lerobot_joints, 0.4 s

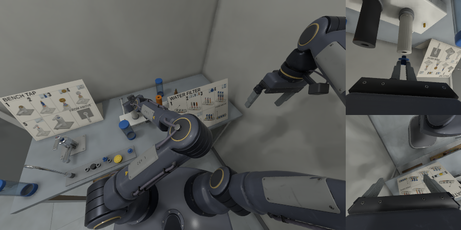R joints 34 -9 20 89 -16 95 -16, 315 -373 393, 0 0 -100, 0 100 0, 110. L joints -70 75 -82 113 26 9 39, 547 225 200, 64 55 -53, -65 76 1, 13. Torso joints 575. Base. Camera 45 -7 720, 59 -4 -80, -7 -100 0
{"right_j1.pos": 33.9, "right_j2.pos": -9.3, "right_j3.pos": 20.4, "right_j4.pos": 88.6, "right_j5.pos": -16.3, "right_j6.pos": 95.0, "right_j7.pos": -15.6, "right_grip.pos": 100, "left_j1.pos": -70.1, "left_j2.pos": 75.3, "left_j3.pos": -81.9, "left_j4.pos": 112.6, "left_j5.pos": 26.4, "left_j6.pos": 8.9, "left_j7.pos": 38.5, "left_grip.pos": 12, "t1.pos": 575.1, "forward.pos": 0.0, "left.pos": 0.0, "turn_left.pos": 0.0}

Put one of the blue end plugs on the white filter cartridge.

{"right_j1.pos": 33.9, "right_j2.pos": -9.3, "right_j3.pos": 20.4, "right_j4.pos": 88.6, "right_j5.pos": -16.3, "right_j6.pos": 95.0, "right_j7.pos": -15.6, "right_grip.pos": 100, "left_j1.pos": -64.6, "left_j2.pos": 59.8, "left_j3.pos": -71.9, "left_j4.pos": 120.1, "left_j5.pos": 17.4, "left_j6.pos": -11.0, "left_j7.pos": 28.8, "left_grip.pos": 0, "t1.pos": 575.1, "forward.pos": 0.0, "left.pos": 0.0, "turn_left.pos": 0.0}
